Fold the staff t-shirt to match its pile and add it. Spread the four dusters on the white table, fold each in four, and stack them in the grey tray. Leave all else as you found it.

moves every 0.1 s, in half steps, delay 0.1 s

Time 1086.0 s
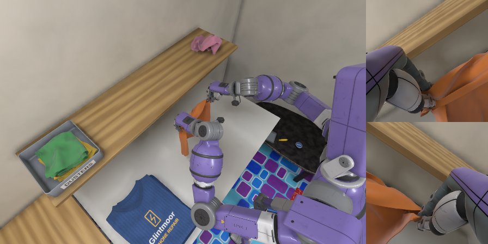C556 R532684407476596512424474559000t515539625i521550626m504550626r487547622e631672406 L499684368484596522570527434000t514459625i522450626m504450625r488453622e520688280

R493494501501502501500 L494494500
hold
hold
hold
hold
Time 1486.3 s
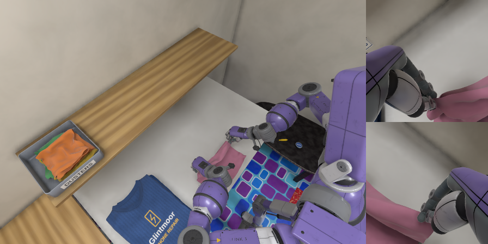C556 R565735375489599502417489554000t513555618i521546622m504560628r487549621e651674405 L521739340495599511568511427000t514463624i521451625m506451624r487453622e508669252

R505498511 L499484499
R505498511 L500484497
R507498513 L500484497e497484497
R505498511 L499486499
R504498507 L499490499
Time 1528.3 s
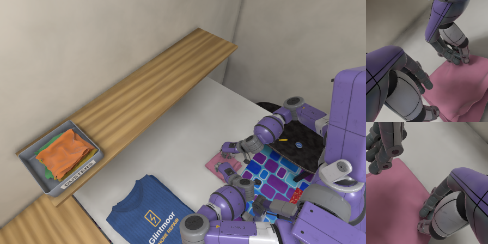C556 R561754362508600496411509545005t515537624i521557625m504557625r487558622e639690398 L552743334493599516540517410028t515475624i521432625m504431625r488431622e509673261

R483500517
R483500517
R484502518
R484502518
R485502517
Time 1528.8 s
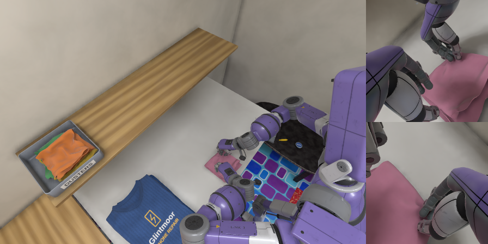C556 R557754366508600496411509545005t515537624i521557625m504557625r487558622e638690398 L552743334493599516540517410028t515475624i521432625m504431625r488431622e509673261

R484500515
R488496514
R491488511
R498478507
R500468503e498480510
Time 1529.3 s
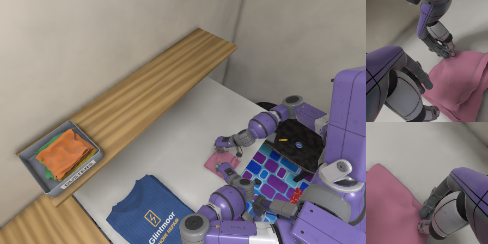C556 R554754370508600496411509545005t515537624i521557625m504557625r487558622e636689399 L552743334493599516540517410028t515475624i521432625m504431625r488431622e509673261

R504468499
R506470497
R506482497
hold
hold
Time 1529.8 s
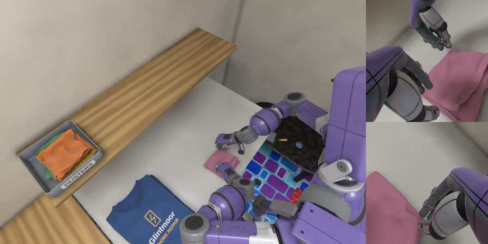C556 R554747370508600496411509545005t515537624i521557625m504557625r487558622e637685400 L552743334493599516540517410028t515475624i521432625m504431625r488431622e509673261

hold
R499500501t500493500i500506500m500506500r500506500 L493500510499498499500t500503500i500496500m500497500r500497500
R499500501499498501500t500488500i500512500m500512500r501510499 L483500519496498496500
R497500503t500486500i500514500m500513500r501510499 L472502532493496493500i500497500
R496502504497498503500r500510500 L467502537492496491500e497474523
R494502503497498503500m500504500 L464500540493496490500e497472523
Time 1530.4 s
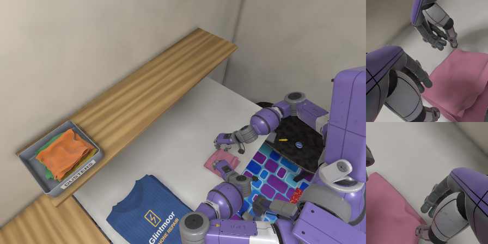C556 R554746370507600496411508544026t515527624i521567625m504568625r488566621e637685401 L548744338495599513542513410034t515477624i521428625m504429625r488428622e509671262

R496502504497496503500 L464502540493496490500e497474523
R494502503497496506500r500501500 L467506537492494491500
R494502506497496506500 L469508537492494491500
R494508503497494506500 L471514536492494491500
R494512503497494506500 L474518533493494493500
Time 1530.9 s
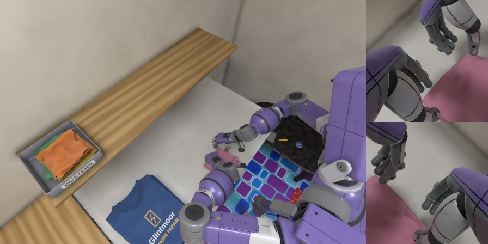C556 R553747371504600493409506541035t515522624i521572625m504572625r487572622e639685401 L540745348503600505547503412034t515478624i521428625m504428625r488428622e508665269

R496514501497494506500 L480522525494494494500
R497516503 L490522515496496496500
R499520501 L494524508
R500520500 L497522506e504508510
R500518500 L497520503
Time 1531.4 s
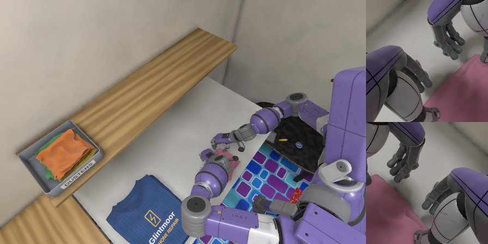C556 R551751371501600491407504537035t515521624i521572625m504572625r488572622e640686400 L536750353508600501551496414034t515478624i521428625m504428625r488428622e510667274

R500514500 L497514500
hold
R499502499 L500502500
hold
hold
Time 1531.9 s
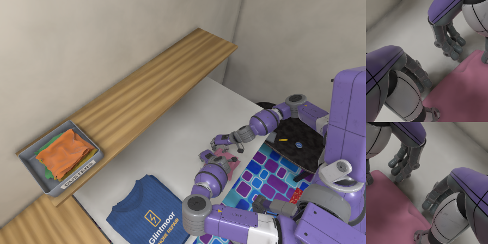C556 R551754371501600492407504537035t515521624i521572625m504572625r488572622e640688400 L535754354508600501551497414034t515478624i521428625m504428625r488428622e510668275

R501504499499498501500 L500504500
R501508499 L501510499
R503510500 L501512499500500497500
R501508499501500501500 L501510499
R501506499 L501506499
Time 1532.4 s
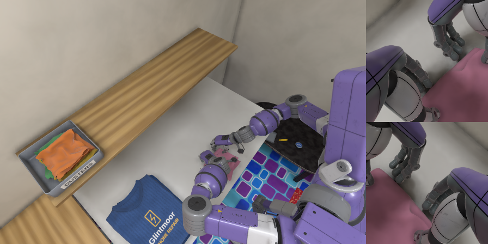C556 R552755371500600491407504537035t515521624i521572625m504572625r488572622e640688399 L536755354509600501550496414034t515478624i521428625m504428625r488428622e510669275

R501504499 L501504499
hold
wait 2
R500502500 L500502500
R500506500 L500506500
R501508499 L500510500
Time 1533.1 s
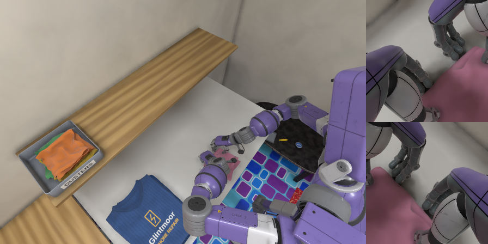C556 R552756371500600492407503537035t515521624i521572625m504572625r488572622e641689399 L536756353509600501551496414034t515478624i521428625m504428625r488428622e510670275

R501508499 L500510500
R500508500 L501508501
R499508499 L501510499
R500508500
R500508500 L501508499t501500501
Rm500501501 Lt502500501
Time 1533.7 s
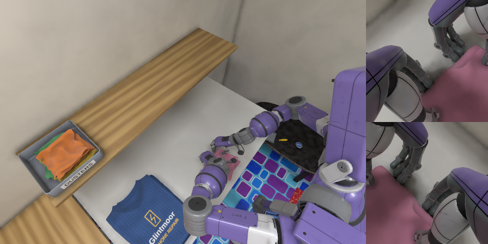C556 R552758371500600492407503537035t515521624i521572625m504571625r488572622e641690399 L536757353509600501550496414035t514478624i521428625m504428625r488428622e511671275

Rt500503500i500499500r500495500 Lm500499501
Rt501507499i500497500m500499500
Rt501512498i500494499m500498500 Lt502501500
Rt501510498r500498500
Rt500505500i500498500r500498500 Lt503501500
Rt500500501r500498500 Lm500499500
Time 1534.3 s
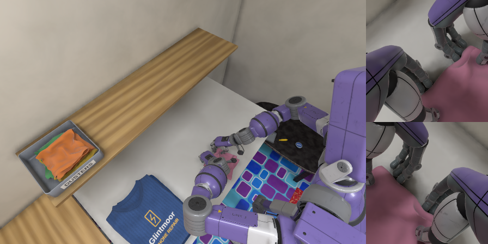C556 R551758371500600492407503537024t516529623i521567624m504570624r488567622e641690399 L536757354509600501550496414035t514478624i521428625m504429625r488428622e511671275

Rt499498501i500501501r500498500
Rt500502500i500498500m500497500r500498500 Lt502498500i500503500m500503500r500504500
Rt501515496i500490498m500493499r500498500 Lt501495500i500505500m500505500r500506500
Rt503529488i500481494m500489497r500498500 Li500505500
Rt504536482i499478491m500487496r500498500 Li500505500m500505500r500506500
Ri499481492m500489497r500496500 L499508499t501495500i500506500m500505500r500506500
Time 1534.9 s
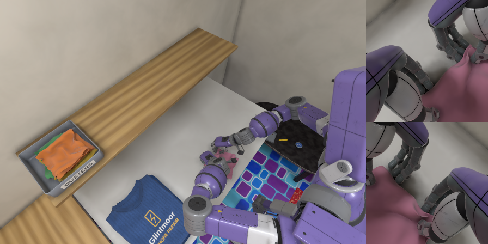C556 R552758371500600492407503537005t517542620i521560624m504563623r488564622e641690399 L536757353509600501550496414030t514477624i521432626m504432625r488433622e511671275

Lt501500500i500506500m500505500r500506500
R501506499t504526485i500480492m501490497r500496500 L499506499i500506500m500505500r500506500
Rt504527485i500478491m501489496r500497500 Li500506500m500505500r500506500
R503508500r500497500 L500508500i500507500m500505500r500506500
Rt504528484i502477491 Li500507499m500505500r500506499
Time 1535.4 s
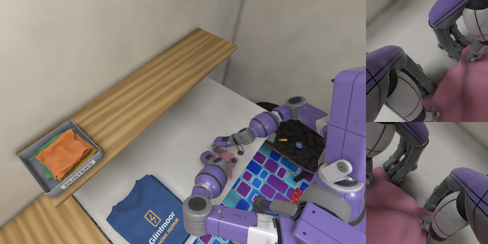C556 R551758371499600492407502537001t516544620i518561624m504560624r488559622e641690398 L536757353509600501550496414023t515477624i521440626m504439625r488442622e511671275

R503508500m501489496r500498500 Li500508499m500505500r500506499
Ri503476490 Li500507499m500506500r500506500
Rt504529483m500488495r500498500 Li500506499m500506499
Ri500475489 Li500506499m500506500r500504500
R503508500 L500510497i500505499m500506500
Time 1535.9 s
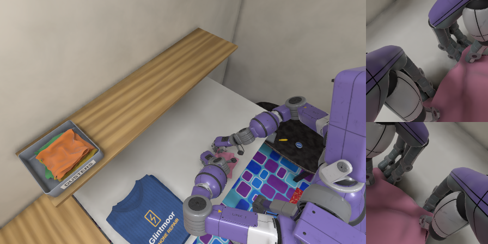C556 R551758371499600492407502537000t517544620i519561625m504559624r488556622e641690398 L536757354509600501550496414015t515478624i521448626m504447626r488451622e511671275

Lt500494499i499501499m500501499
Rt503530482m501488495 L500508497t502477495i498510496m501505497
Lt504461487i498519491m501510494
R503506500r500499500 Lt506454479i498523487m501513493
L499508499i498522487m501512494
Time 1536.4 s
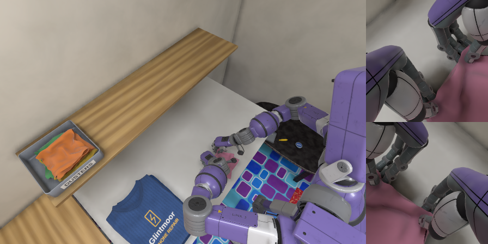C556 R551758371499600492407502537000t518544620i521561625m503558624r488555622e641690398 L536757354509600501550496414001t516470624i520455624m504453624r488453622e511671275

R503508500i498474489 Lt505458478i498523486m502513493
Rm501487495 Li497524486
Lt505458478
Rt503531481i498474488r500499500
Rt503532481m502487494 Lt505458478
Ri498474488
hold
Ri498473488
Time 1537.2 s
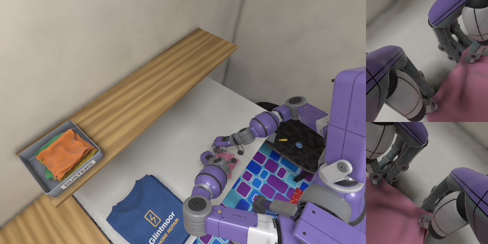C556 R551758371499600492407502537000t519544621i522561626m505558625r488553622e641690398 L536757354509600501550496414000t516467624i521453625m504453625r488453622e511671275

Rr500499500
R501508499
hold
R503508500
Rm500487494
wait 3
R503504500t503532480 L501506499
R503500500 L503502497
R501490501 L503494497499500501500
R501480501500500497500i500472487 L503484497t505458477
R500470500t503533480m501486494 L501474499500500503500
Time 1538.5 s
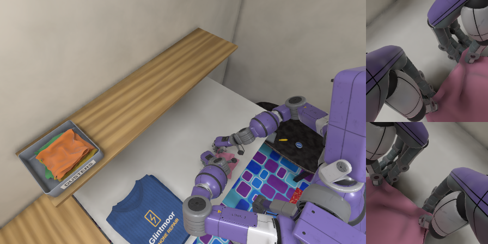C556 R552757371500600491407503537000t518544621i520560626m504557625r488552621e641690399 L536757353509600501550496414000t516467624i521453625m504453625r488453622e511671275

R500466500501500501500 L501466499503500503500
R501460499504502504500i500472487 L501460499504500504500
R501454499506502506500r500499500 L503454497506500506500e495476491
R501448499507500507500m501486493 L501448499507500510500e493470493
R499444501508500509500 L499446499507500510500
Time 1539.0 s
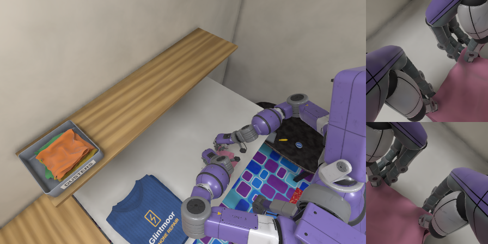C556 R552747370498600494407500537000t518544622i521560626m504557626r488552622e642687400 L537747353505600504551500414000t516467624i521452625m504454625r488453622e509666273

R494440500510500510500 L494442500508500509500
R489436503510500510500e496476510 L490436501510500510500
R486438502508500509500 L486436502508500512500
R484438501508500509500 L484438501508500512500
R478438494507500510500 L479440495508500509500e495462477
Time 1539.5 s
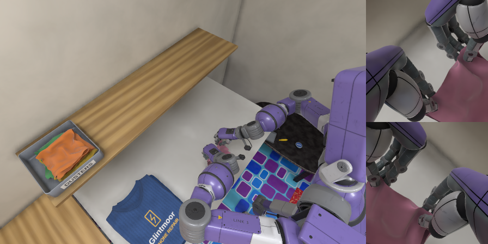C556 R550731371489599502408489537000t518544621i521561626m503557626r488551621e642681403 L534731354496599511550512414000t516467624i521452625m504453625r488453622e508659269

R472436488508500512500 L473436489510500510500
R466438482508500509500t503533480 L466438482507500510500
R462440478508500509500 L464438479507500510500
R467452479507500507500e456484497 L468450481507500507500
R474464484506500506500i498471486 L474464484506500506500
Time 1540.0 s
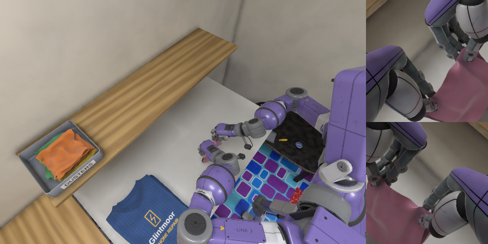C556 R542715368480598509409479536000t518545621i521561626m503557626r488551621e633678403 L527715351487597518549522416000t516467624i521452625m504453625r488453622e507650260

R487480493t503533479 L486482491
hold
hold
hold
hold
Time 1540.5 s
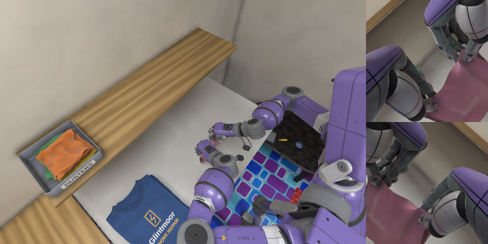C556 R538710366478597511410475535000t519545621i522561626m503557626r488551621e629676402 L523710349485597521548526416000t516467623i521452625m504453625r488453622e507648255

hold
hold
hold
hold
hold
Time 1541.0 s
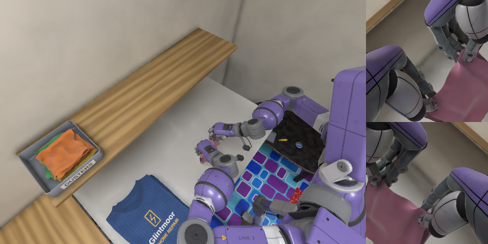C556 R538710366478597511410475535000t519545621i522561626m503557626r488551621e629676402 L523710349485597521548526416000t516467623i521452625m504453625r488453622e507648255

hold
hold
hold
hold
hold
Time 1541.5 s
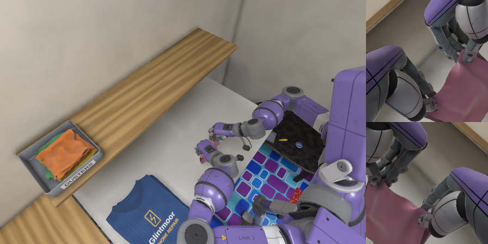C556 R538710366478597511410475535000t519545621i522561626m503557626r488551621e629676402 L523710349485597521548526416000t516467623i521452625m504453625r488453622e507648255

hold
hold
hold
hold
hold
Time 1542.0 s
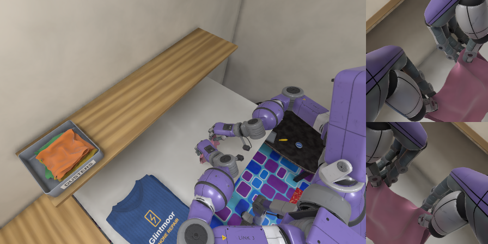C556 R538710366478597511410475535000t519545621i522561626m503557626r488551621e629676402 L523710349485597521548526416000t516467623i521452625m504453625r488453622e507648255

hold
hold
hold
hold
R492484494503500503500 L492484494501500501500
R482466487504500504500 L482466487504502504500
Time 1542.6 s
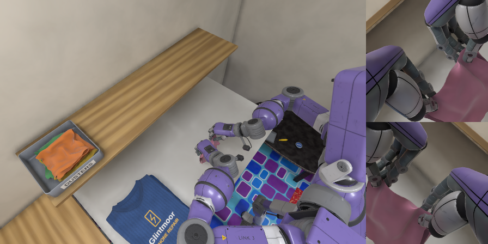C556 R538710366478597511410475535000t519545621i522561626m503557626r488551621e629676402 L523710349485597521548526416000t516467623i521452625m504453625r488453622e507648255

R471442478505498509500 L471442478506502506500e507468452
R465430472507498510500 L465428475507500507500e510462444
R464418471508500509500 L462418475507500507500e514464440
R463414472508500509500 L462416475508500509500e516470438
R463418472508500509500 L462418475508500509500
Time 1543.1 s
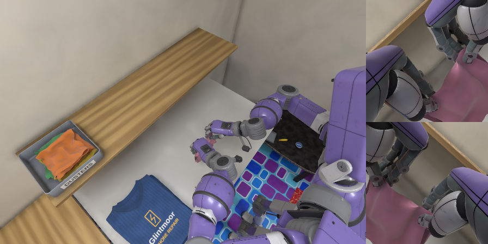C556 R531695361471594516411468533000t519545621i522561626m503557626r488551621e618671400 L516695344480595526546532417000t517466623i521452625m504453625r488453622e509641243

R465418475507500510500 L462418475507500510500
R465414478507500510500e452450482 L464414476507500510500
R467414477508500509500e454446480 L465414478507500507500
R469414477508500509500e458448476 L468414478507500507500
R472414477507500510500e462450475 L471414478508500509500
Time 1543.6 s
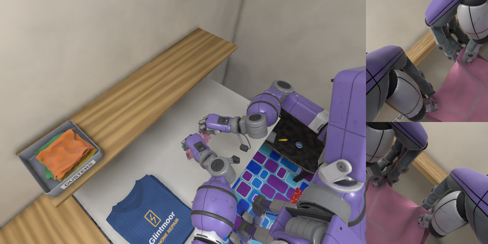C556 R521673355464591522414459530000t519545621i522561626m503557626r488551621e605659395 L506673338473591532543541420000t517466623i521451625m504453625r488453622e513636229

R474412478507500510500e467450477 L474414478508500509500
R477414478507500507500e468452475 L477416478505500509500
R477412478507500507500e472448474 L477410478505500509500
R477410478507500510500e474442470 L475408477507500507500e509498483
R478410477507500510500 L477410478507500507500e505504487
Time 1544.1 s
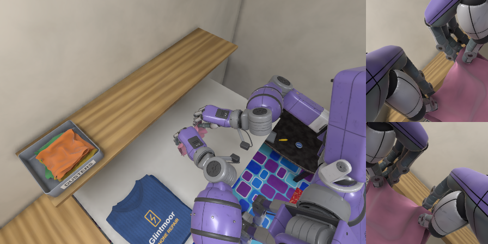C556 R514651349458586528417451528000t519545621i522561626m503557626r488551621e596646389 L499651333466586537540549422000t517466623i521451625m504453625r488453622e518633221

R481412477507500507500 L479416481507500507500e502502496
R486428483506500506500 L485430484506500506500e500500500
R490446490503500506500 L489448488504500504500e498500504
R496472496501500504500 L494472494
R497490497
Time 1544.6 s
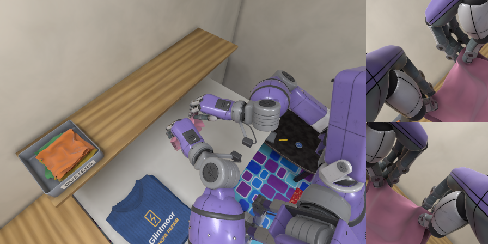C556 R510631345453582532421445525000t519545621i523561626m503557626r488551621e591634382 L494631328462583542537555425000t517466623i521451625m504453625r488453622e518634220

R500500500501500501500
L500500500
hold
hold
hold
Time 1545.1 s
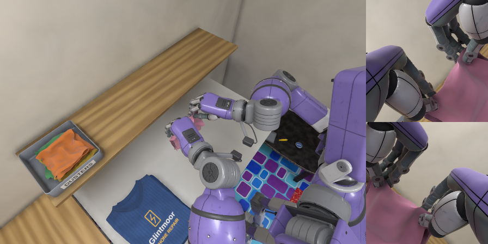C556 R510630345452582532421444525000t519545621i523561626m503557626r488551621e591633381 L494630328462582542537555425000t517466623i521451625m504453625r488453622e518633220

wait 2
B501502500
B502505500
B504509500
R496500498 B507514500
B509518500
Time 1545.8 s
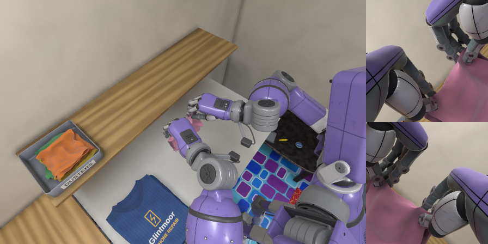C556 R507630344452582532421444525000t519545621i523561626m503557626r488551621e590633380 L492630327462582542537555425000t517466623i521451625m504453625r488453622e516633219

B510522500
B512525500
B513528500
B514531500
B516534500
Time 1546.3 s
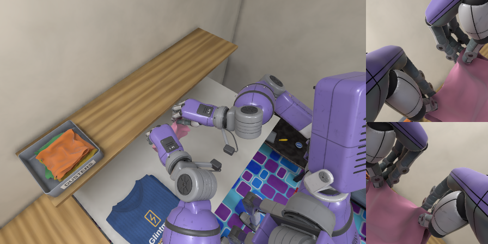C556 R494630338452582532421444525000t519545621i523561626m503557626r488551621e578633375 L479630321462582542537555425000t517466623i521451625m504453625r488453622e505633214

B517536501
B518537501
B518539500
B519541500
B519541500
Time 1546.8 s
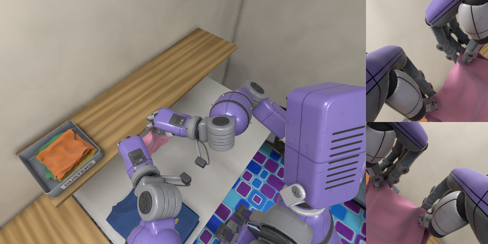C556 R475629329452582532421444525000t519545621i523561626m503557626r488551621e559633367 L460630312462582542537555425000t517466623i521451625m504453625r488453622e486633205

B519540500
B519539500
B519539500
B518537500
B516536500
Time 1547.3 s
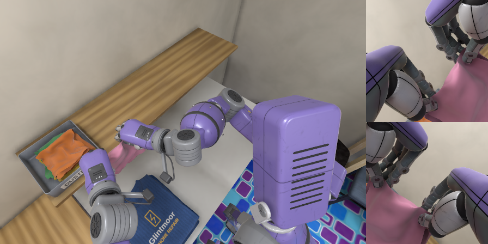C556 R454630320452582532421444525000t519545621i523561626m503557626r488551621e538633357 L439630303462582542537555425000t517466623i521451625m504453625r488453622e465633196

B515534501
B514531501
B513527500
B512524500
B510521500
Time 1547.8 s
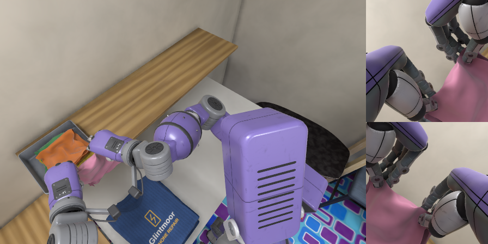C556 R438630312452582532421444525000t519545621i523561626m503557626r488551621e521633349 L422630295462582542537555425000t517466623i521451625m504453625r488453622e448633188

B508517500
B506513500
B505510500
hold
hold
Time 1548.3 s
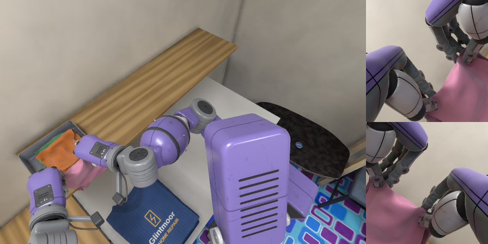C556 R430630308452582532421444525000t519545621i523561626m503557626r488551621e512633346 L415630292462582542537555425000t517466623i521451625m504453625r488453622e440633184

hold
hold
hold
hold
hold
